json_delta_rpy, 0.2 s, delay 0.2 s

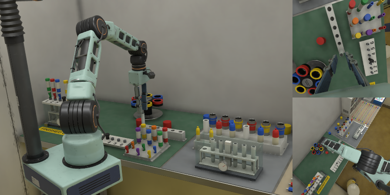R 542 296 995, 0 0 -100, -96 -28 0, 32. Base. Camera -589 -1055 1640, 62 72 -32, 74 -67 -7

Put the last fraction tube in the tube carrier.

{"arm": {"position": {"x": -0.4, "y": 0.3, "z": -11.4}, "rotation": {"roll": 0.0, "pitch": 0.0, "yaw": 0.5}}}
